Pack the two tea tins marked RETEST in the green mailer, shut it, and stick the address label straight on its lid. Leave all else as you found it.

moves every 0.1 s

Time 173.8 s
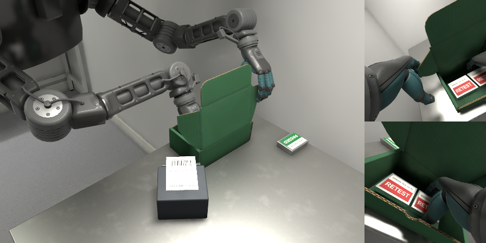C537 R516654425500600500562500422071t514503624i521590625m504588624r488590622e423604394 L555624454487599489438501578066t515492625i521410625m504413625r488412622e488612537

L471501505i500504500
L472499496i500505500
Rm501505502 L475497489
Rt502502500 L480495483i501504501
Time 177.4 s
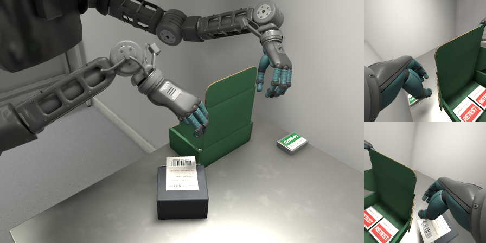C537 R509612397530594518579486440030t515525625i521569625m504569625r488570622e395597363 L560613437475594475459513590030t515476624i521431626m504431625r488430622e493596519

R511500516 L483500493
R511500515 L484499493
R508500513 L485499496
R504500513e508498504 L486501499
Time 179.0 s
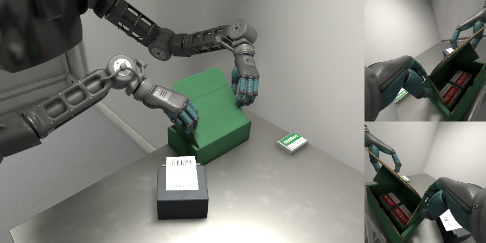C537 R503626415534593511586474456025t515528623i521569625m504567625r488564622e394603365 L544627447481593470477526594031t517476625i521430625m504431625r488430622e483618536

R493519510501497511500i500496499m500499500r500499500e508499504 L492518510511502498500t498500500i500502500
R495516508502500510500t500501500e508501505 L494515507510500499500t498502500i500499500m500498500r500498500
R498500499t500498500i499500500m500500501r500501500e505497501 L501501501
R501485491t500494501i500504501m500502500r500506500 L509485496t500502500i500497501m500499500
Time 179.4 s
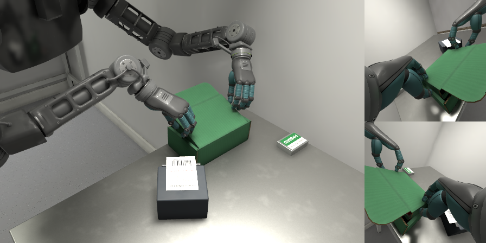C537 R501631418522597513589486458021t515530623i521565624m504567625r488563622e396603366 L542632450482597482480515597033t515477625i521430625m504429625r488429622e484618537

R503479482499500499500t500492501i500506501m500504500r500509500 L516479493499500500500m500499500
R502481478499500498500t500493501i500506501m500504500 L520480493498500500500t500501500i500499500
R499484476 L522485495498500500500
R496489478500499499500i500501500 L522489498
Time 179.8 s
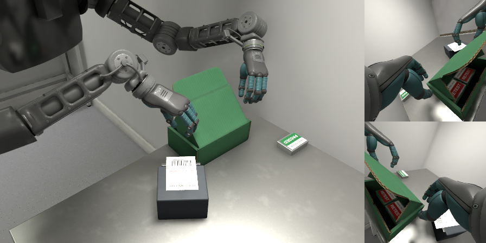C537 R501623408524596513589484458035t515522624i521572626m504572625r488572622e393599363 L551624447482596479480517596035t515478625i521428625m504428625r488428622e489610531

R498493486 L515494499499500500500
R499498495500500499500
hold
hold
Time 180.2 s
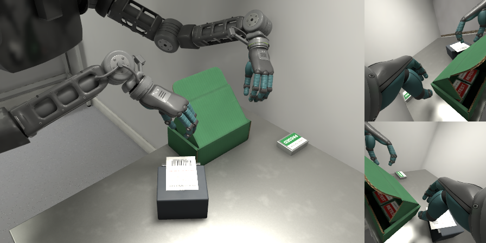C537 R500622406525596513589483458035t515522624i521572625m504572625r488572622e391598361 L554622447482596479480517596035t515478625i521428625m504428625r488428622e490607529

R507501499501501501500t500501500i500499500r500499500 L494491503501498499500
R516503497502502502500t500507499i500496499m500499500r500496500 L488480507501495498500t500499500i500501500m500501500
R525504496503504504500t500504500i500496500m500496500 L480467513502492497500
R531506496504505504500t501508498i500496499m500497499r500495500 L473460516502490496500
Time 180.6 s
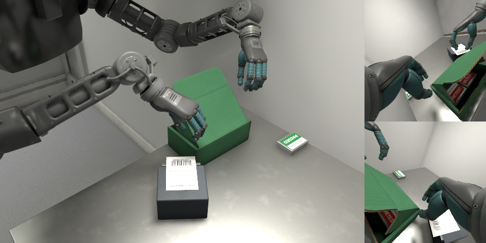C537 R506623405522596514588487455028t515526624i521568625m504570625r488569622e396598364 L549615450486597479474516595034t515478625i521429625m504428625r488428622e489610534

R533507497504506504500t500502500i500497500m500496500e528496516 L470457515502488495500
R532509498504506504500t500506499i500497500m500498500r500496500 L469461513503488496500m500501500
R530512501504505505500t501516496i500491498m500496499 L469467508503489497500
R528516504504505505500t500501501i500497500m500496500r500495500 L468475503502490497500i500501500r500501500
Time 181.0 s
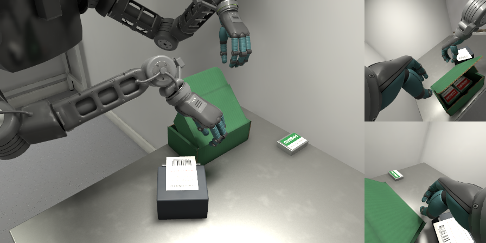C537 R521627405516597520585497447010t516538622i521561624m504565624r488564622e408597371 L535597455497598482457515589033t515477625i521429625m504429625r488428622e489611542

R526518507503506504500t499497502i500498501 L466485497502491496500
R525521510503506504500t499496503m500497501r500495500 L464494492502491496500t500499500
R524522511504506504500t500501501i500497501m500496501r500496500 L463501487502491497500
R524521511504505504500t500504500i500495500m500495500r500495500 L463506483502491497500m500501500
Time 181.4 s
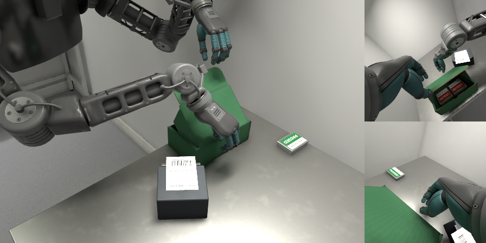C537 R531636409511596524580506440011t515534625i521560626m504561626r488558622e418598382 L520595452505599485446515583032t515477625i521430625m504430625r488429622e487613542

R524521512504505504500t500505500i500494500m500495500r500495500 L462508481502492497500
R522520511503505504500t500505500i500494500m500494500r500495500 L464509482502492498500
R514513507502504502500t500505500i500494500m500495500r500495500 L478505489501495499500
Rt500505500m500494500 L492502496
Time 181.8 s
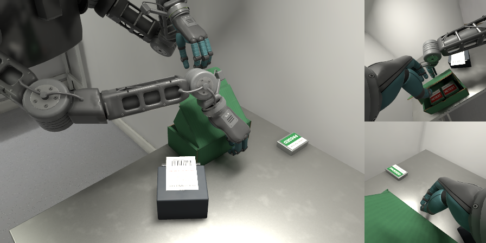C537 R538643413508596527576512436000t515540625i521554626m504554626r488552622e426597394 L509598446509599488439515578032t515477625i521430625m504430625r488429622e486615537

Rt501510497i500493498m500497499
Rt502521491i499486494m500494497 L500500500500500500500
Rt503525489i498484493m500493496
R499501501t502514494i498489495m500496498 L501502500
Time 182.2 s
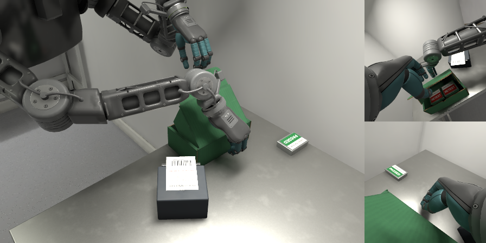C537 R539643413509596527576512436000t514545623i520552626m504550624r488551622e426597394 L509598446510599488439516578032t515477625i521430625m504430625r488429622e486615537

R498500503t502504498i501495498m501500500 L502512499
R497500505t502500499i504496499m501501500 L503521498
R496500506i502497499 L502522498
R496500506 L501518500499500499500t500499500r500502500
